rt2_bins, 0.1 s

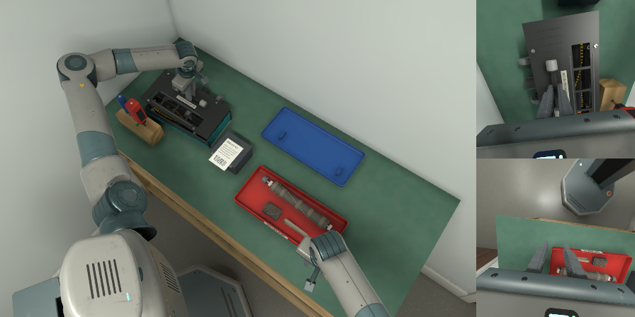R 504 -41 184, 0 0 -100, -50 86 0, 40. L 354 741 120, -8 13 -99, -81 -59 -1, 11. Base. Camera 299 -163 1297, 10 44 -89, 93 -35 -7

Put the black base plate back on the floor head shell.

0 128 128 128 128 128 128 176 128 128 123 124 125 128 254 128 128 128
